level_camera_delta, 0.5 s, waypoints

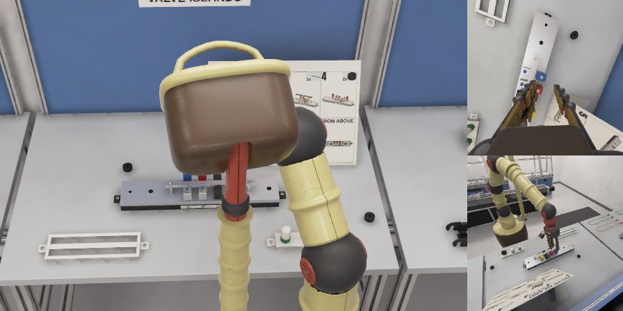R -89 1242 1216, -11 98 18, -36 -21 91, 40. Base. Camera 1386, 1 72 70, 100 -1 0

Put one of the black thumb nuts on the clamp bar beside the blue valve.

R350543562505429487505 B500500500
